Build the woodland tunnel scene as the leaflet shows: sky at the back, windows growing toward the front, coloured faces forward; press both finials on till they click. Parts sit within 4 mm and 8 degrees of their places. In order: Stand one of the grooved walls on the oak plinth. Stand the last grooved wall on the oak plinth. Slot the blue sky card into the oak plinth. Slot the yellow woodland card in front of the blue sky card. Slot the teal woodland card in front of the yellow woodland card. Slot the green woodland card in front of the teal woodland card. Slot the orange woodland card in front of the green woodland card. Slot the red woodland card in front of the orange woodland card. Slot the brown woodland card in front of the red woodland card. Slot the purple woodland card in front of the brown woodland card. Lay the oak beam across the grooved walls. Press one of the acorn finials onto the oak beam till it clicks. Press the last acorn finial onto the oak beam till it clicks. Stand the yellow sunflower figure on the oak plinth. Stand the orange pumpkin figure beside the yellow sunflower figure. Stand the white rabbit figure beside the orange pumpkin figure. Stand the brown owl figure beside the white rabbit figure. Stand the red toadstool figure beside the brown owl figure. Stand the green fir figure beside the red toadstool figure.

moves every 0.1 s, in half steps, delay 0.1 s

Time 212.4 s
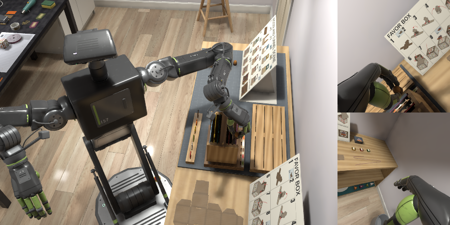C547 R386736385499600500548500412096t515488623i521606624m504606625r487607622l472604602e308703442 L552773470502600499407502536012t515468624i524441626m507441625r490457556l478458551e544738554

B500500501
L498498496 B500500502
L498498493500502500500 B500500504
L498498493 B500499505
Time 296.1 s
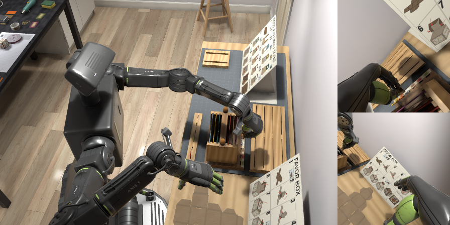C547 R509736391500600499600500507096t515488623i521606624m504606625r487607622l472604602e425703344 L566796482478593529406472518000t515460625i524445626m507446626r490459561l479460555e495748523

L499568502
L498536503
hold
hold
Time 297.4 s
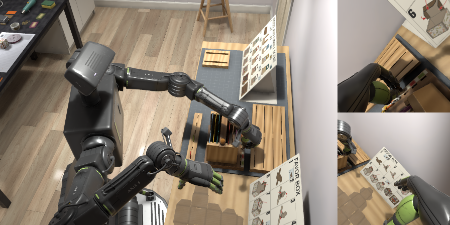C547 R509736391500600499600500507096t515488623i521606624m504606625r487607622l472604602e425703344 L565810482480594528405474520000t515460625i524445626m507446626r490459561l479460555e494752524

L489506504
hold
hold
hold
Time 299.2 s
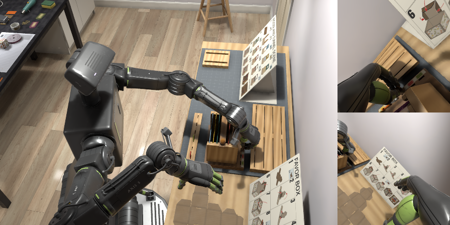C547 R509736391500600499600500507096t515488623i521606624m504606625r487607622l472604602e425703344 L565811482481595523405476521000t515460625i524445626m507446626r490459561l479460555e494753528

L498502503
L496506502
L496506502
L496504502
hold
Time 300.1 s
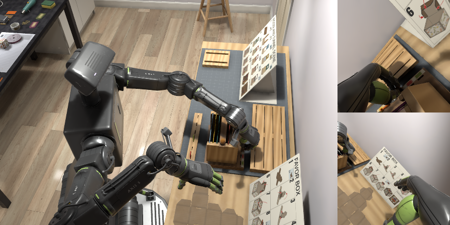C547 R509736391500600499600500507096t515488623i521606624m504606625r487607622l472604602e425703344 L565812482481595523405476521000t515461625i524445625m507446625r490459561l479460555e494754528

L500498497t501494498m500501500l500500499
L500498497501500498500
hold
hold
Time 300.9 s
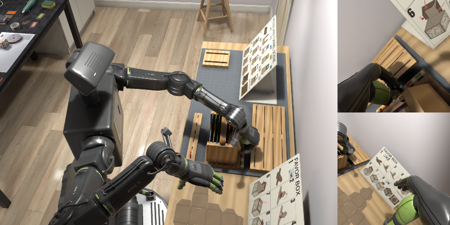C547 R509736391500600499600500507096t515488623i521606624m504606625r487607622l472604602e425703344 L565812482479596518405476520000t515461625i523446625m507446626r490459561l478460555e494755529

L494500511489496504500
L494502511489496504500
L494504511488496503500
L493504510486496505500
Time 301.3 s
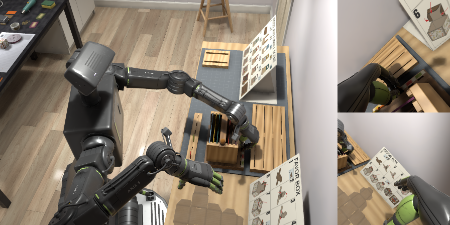C547 R509736391500600499600500507096t515488623i521606624m504606625r487607622l472604602e425703344 L564813483477597510405475519000t515461624i523446625m507446626r490459561l478460555e493756533

L492506511486494505500
L492508511489496504500
L493504510493498502500
hold
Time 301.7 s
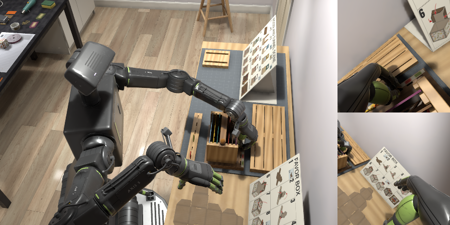C547 R509736391500600499600500507096t515488623i521606624m504606625r487607622l472604602e425703344 L563814485473596501405474519000t515461624i524446625m507446626r490459561l478460555e492758537

hold
Lm500503499
hold
hold
Lt501497499i500501499m500501499
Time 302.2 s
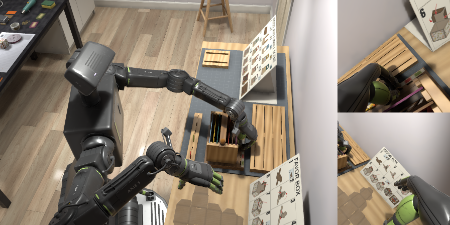C547 R509736391500600499600500507096t515488623i521606624m504606625r487607622l472604602e425703344 L563814485473596501405474519001t515461625i524445625m507445626r490459561l478460555e492758537

Lt500499500i500500501m499500500
Lt500502500i500498500m500498500
Lt500503500i500496500m500496500
hold
Li500499500m500497500r500500501l500500501
Lm500499500r500500502l500500502
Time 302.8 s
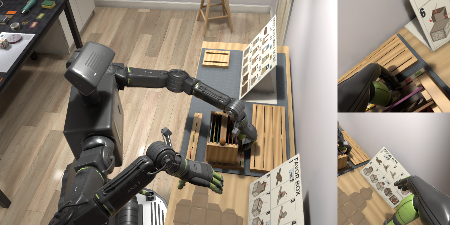C547 R509736391500600499600500507096t515488623i521606624m504606625r487607622l472604602e425703344 L563814485473596501405474519007t515464625i524442626m507442626r490459561l478460555e492758537

Lr500501503l501501503
L497484500m500501500r500501503
L497460500r500500502l500500502
L499430502m499501499r500500502l500500502
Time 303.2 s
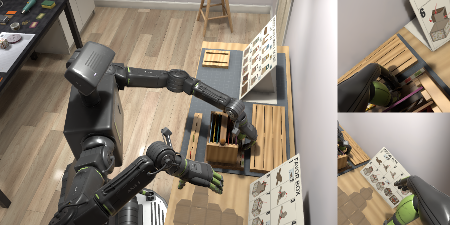C547 R509736391500600499600500507096t515488623i521606624m504606625r487607622l472604602e425703344 L563811484473596501405474519007t515464625i524443626m507442626r490460564l479461558e492757537

L500402503r500500502
L493386502e508444509
L484378501498500499500e509434514
L462390497498500496500t500505500i500495500m500495500e501450528
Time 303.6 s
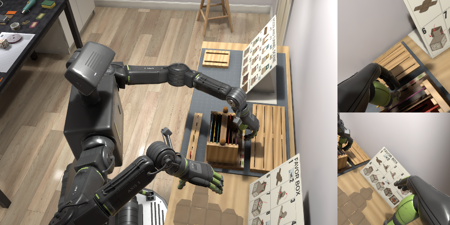C547 R509736391500600499600500507096t515488623i521606624m504606625r487607622l472604602e425703344 L562792485474597501405474519007t515464625i524443626m506442625r490460566l479461559e494746540

L429408495499500492500
L400438493498500489500
L382468492500500487500t500501500
L373488490501500486500
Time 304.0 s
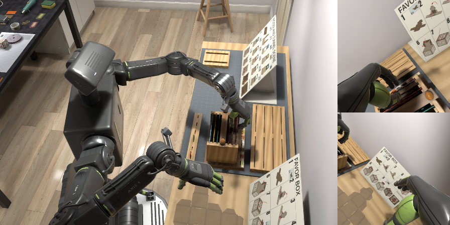C547 R509736391500600499600500507096t515488623i521606624m504606625r487607622l472604602e425703344 L546775483482598500403482519016t515469625i524438626m506438625r490460566l479461559e491743553

L372496487501500486500e484510538
L372504487500502487500e488504526
L372510487500502487500
L387534491500500487500
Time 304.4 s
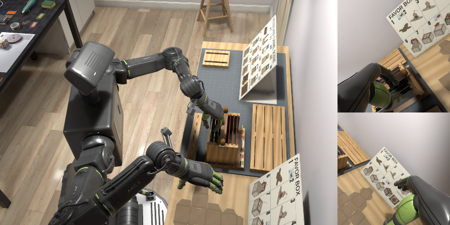C547 R509736391500600499600500507096t515488623i521606624m504606625r487607622l472604602e425703344 L520775480494600500402494519016t515469625i524438626m506437625r490460566l479461559e488745560

L412570494500500490500
L445596497501500496500
L473606500
L490594500
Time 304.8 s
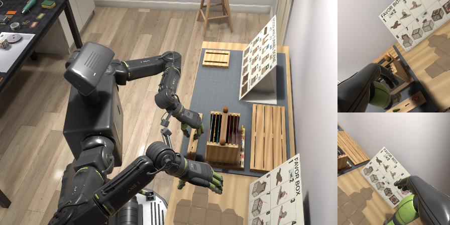C547 R509736391500600499600500508096t515488623i521606624m504606625r487607622l472604602e425703344 L505790479501600500402501519016t515469625i524438626m506437625r490460566l479461559e485756560

L496570502e485536506
L496542502e492516504
L496518502
hold
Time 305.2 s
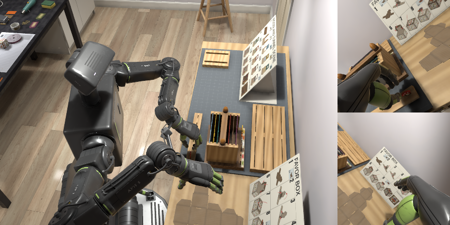C547 R509736391500600499600500507096t515488623i521606624m504606625r487607622l472604602e425703344 L505804479501600500402500519016t515469625i524438626m506437625r490460566l479461559e483762561

hold
L499514502498502499500
L500532500t500498500i500501500
L499538502501502498500t500494498i500503499m500502499r500500499l500500499
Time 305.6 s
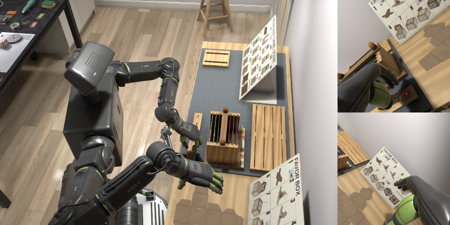C547 R509736391500600499600500507096t515488623i521606624m504606625r487607622l472604602e425703344 L505806478501600500402501519016t515469625i524438626m506437625r490460566l479461560e482763561

L499534502t500499500i500501500m500502500r499500500l501500500
L496532502r500500501
L496528502r500500501
L499516502
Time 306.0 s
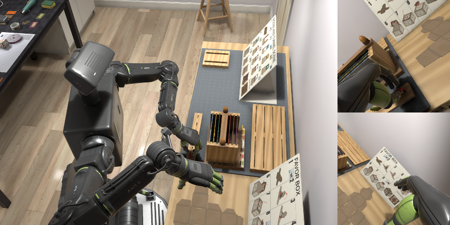C547 R509736391500600499600500507096t515488623i521606624m504606625r487607622l472604602e425703344 L505815478501600501402501520013t515467625i524439626m506439625r490460566l479461559e480767561

hold
hold
Lt500494500i500505500m500504500
hold
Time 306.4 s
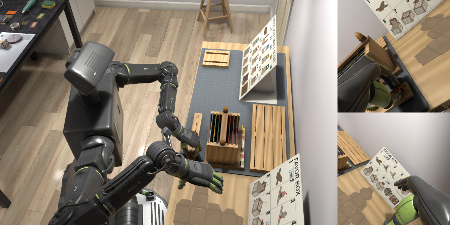C547 R509736391500600499600500507096t515488623i521606624m504606625r487607622l472604602e425703344 L505816478501600501402501520008t515465625i524441626m506441625r490460566l479461560e480768561

Lt500494500i500506500m500505500
Lt500494500i500506500m500505500
Lt500495500i500506500m500505500
Lt500497499i500502499m501500500
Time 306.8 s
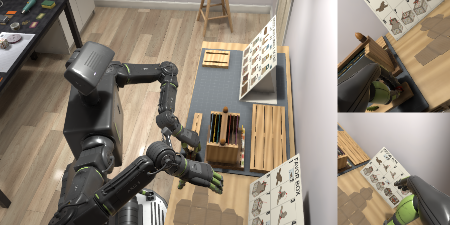C547 R509736391500600499600500507096t515488623i521606624m504606625r487607622l472604602e425703344 L505815478501600500402501520000t515461626i524446626m506446626r490460566l479461560e480768561

Lt501493497i499503498m500501498r500500498l500500499
Lr500500497l500500498
Lr500500497l500500497
Lm500502500r500500497
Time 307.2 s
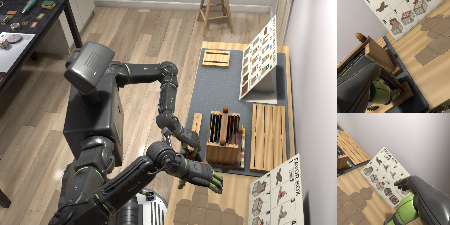C547 R509736391500600499600500507096t515488623i521606624m504606625r487607622l472604602e425703344 L505816478501600500402501520000t515460624i524445626m506445625r490460563l479461557e480768561

L499488502
L499474502t500495499r500499498l500499499
L499462502e511476498
L499450502
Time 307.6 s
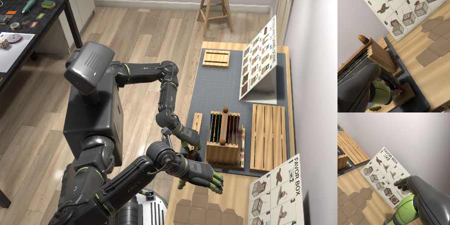C547 R509736391500600499600500507096t515488623i521606624m504606625r487607622l472604602e425703344 L505810478501600500402501520000t515460625i524446626m506445626r490459561l478460556e481765561

L499420502
L499394502
L504376501e527432487
L510372500500500503500e526422485
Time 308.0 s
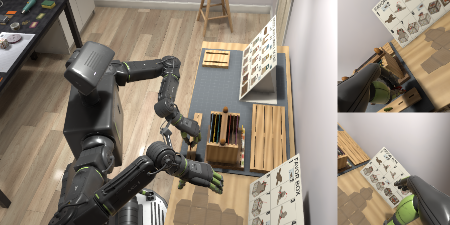C547 R509736391500600499600500507096t515488623i521606624m504606625r487607622l472604602e425703344 L506787478502600500402501520000t515460625i524446626m506445626r490459561l478460556e486755560

L532380497504500505500
L562392494510500507500
L594416490513502510500
L614444490515502514500
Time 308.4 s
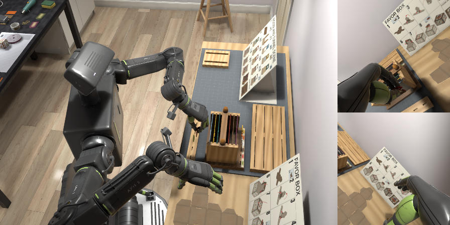C547 R509736391500600499600500507096t515488623i521606624m504606625r487607622l472604602e425703344 L521767477495600508402493521000t515460625i524446626m506445626r490459561l478460556e491740554

L626470489516500515500
L628488488518500513500
L617504490517502510500
L604510490514502508500e510476416
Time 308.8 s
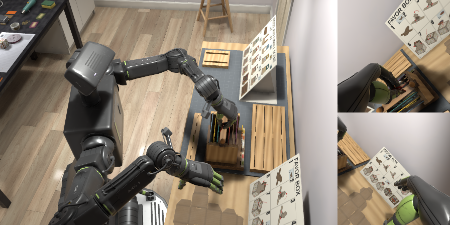C547 R509736391500600499600500507096t515488623i521606624m504606625r487607622l472604602e425703344 L544765475484597519404480520000t515460625i524446626m506445626r490459561l478460556e495733538

L592524494512502507500t502494498m500503498l500500499e505482416
L580548497511500506500e502494414
L570572497510500503500e500510410
L548594499507500500500
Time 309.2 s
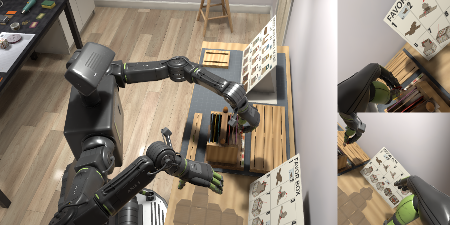C547 R509736391500600499600500507096t515488623i521606624m504606625r487607622l472604602e425703344 L561774473477594527406472519000t515460625i524446626m507445625r490459561l478460555e495731519

L524616501
L508628503
L499624504501500498500
L495598504
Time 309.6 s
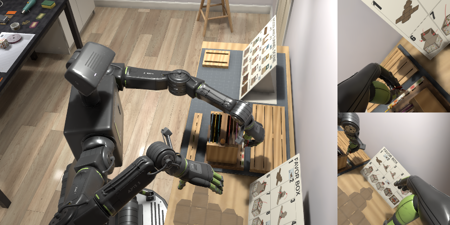C547 R509736391500600499600500507096t515488623i521606624m504606625r487607622l472604602e425703344 L565799473476593528406471518000t515460625i524446626m507445625r490459561l478460555e495744514

L494570501501502498500
L496538502
L496514502
hold
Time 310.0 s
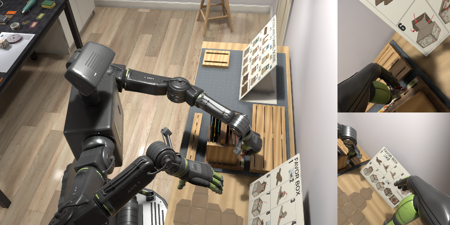C547 R509736391500600499600500507096t515488623i521606624m504606625r487607622l472604602e425703344 L565809473477593529406471519000t515460625i524446626m507445625r490459561l478460555e494749513

hold
L492502504500494493500
L486508505501492488500e505504524
L488506503500494493500e503500512
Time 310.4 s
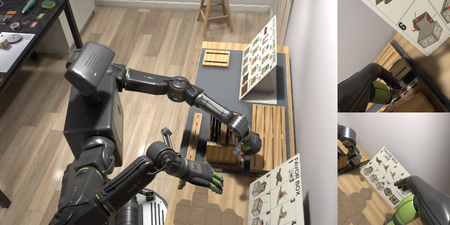C547 R509736391500600499600500507096t515488623i521606624m504606625r487607622l472604602e425703344 L564810473480594529404475515000t515460625i524446626m507445625r490459561l478460555e494750516

hold
hold
hold
hold
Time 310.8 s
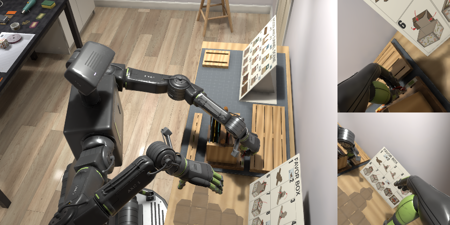C547 R509736391500600499600500507096t515488623i521606624m504606625r487607622l472604602e425703344 L563811473481594529404476514000t515460625i524446626m507445625r490459561l478460555e494750517

hold
L498498503
L498498503503500500500
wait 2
L498502503
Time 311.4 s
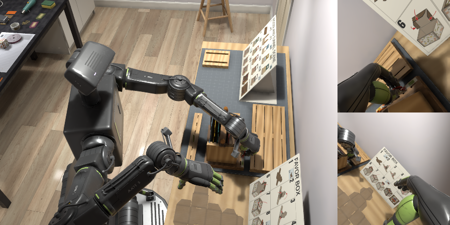C547 R509736391500600499600500507096t515488623i521606624m504606625r487607622l472604602e425703344 L563811473481594530404476514000t515460625i524446626m507445625r490459561l478460555e494750516

L498504503
L496506502
L496506502
hold
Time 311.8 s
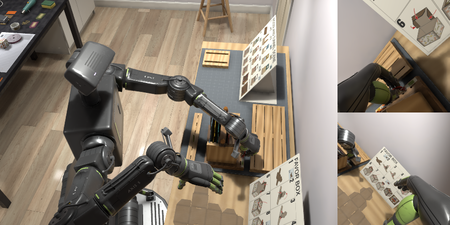C547 R509736391500600499600500507096t515488623i521606624m504606625r487607622l472604602e425703344 L564812473481594530404476514000t515460625i524446626m507445625r490459561l478460555e494750516

hold
L496500502
hold
L498498503
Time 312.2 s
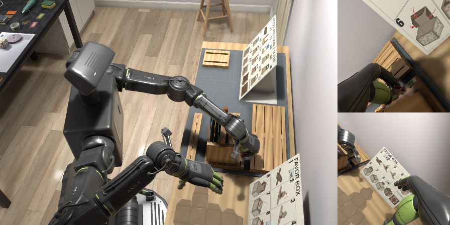C547 R509736391500600499600500507096t515488623i521606624m504606625r487607622l472604602e425703344 L563813473481593530404476514000t516460625i524446626m507445625r490459561l478460555e494751516

L498490503
L499484502
hold
L496494502t500494498i500502499
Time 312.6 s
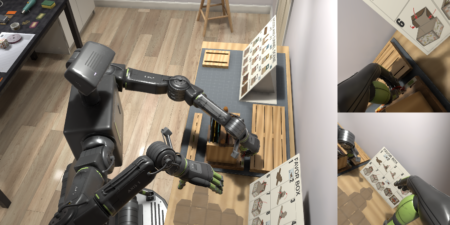C547 R509736391500600499600500507096t515488623i521606624m504606625r487607622l472604602e425703344 L563811473481594530404476514000t516460625i524446626m507445625r490459561l478460555e494750516

L496496502
hold
hold
hold
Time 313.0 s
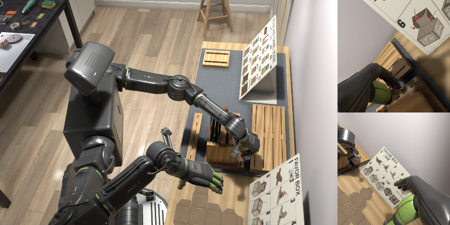C547 R509736391500600499600500507096t515488623i521606624m504606625r487607622l472604602e425703344 L563811473481594530404476514000t516460625i525445625m507445625r490459561l478460555e494750516

L498500503498502499500
L498504503497502500500
hold
L496500502
hold
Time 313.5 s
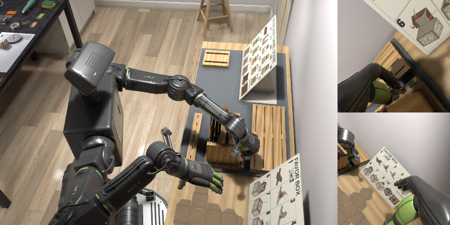C547 R509736391500600499600500507096t515488623i521606624m504606625r487607622l472604602e425703344 L563812473481594529404476515000t516460625i525445625m507445625r490459561l478460555e494750517

hold
L496500502
L496504502
L498506503
L498506503
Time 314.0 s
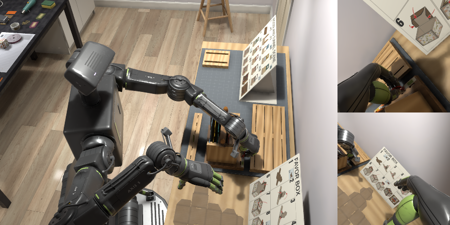C547 R509736391500600499600500507096t515488623i521606624m504606625r487607622l472604602e425703344 L563813473481594529404476515000t516460625i525445625m507445625r490459561l478460555e494751517

hold
hold
hold
L497500500
L497500498
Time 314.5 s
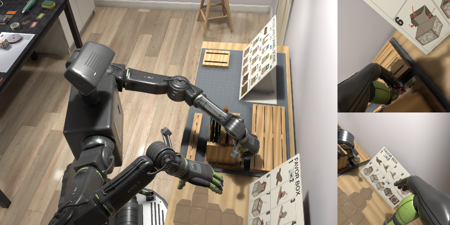C547 R509736391500600499600500507096t515488623i521606624m504606625r487607622l472604602e425703344 L563813473481594529404476515000t516460625i525446625m507445625r490459561l478460555e494751516

L497500498
L497500498501500498500
L497498498
L496498499500500500500
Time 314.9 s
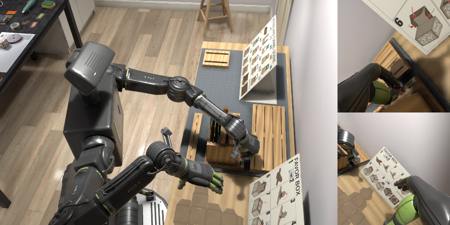C547 R509736391500600499600500507096t515488623i521606624m504606625r487607622l472604602e425703344 L563813472481594530404476515000t515460624i525446625m507445625r490459561l478460555e494751515

L496500505496498502500
L497500508490496503500
L496500509488496503500
L493502510488496503500
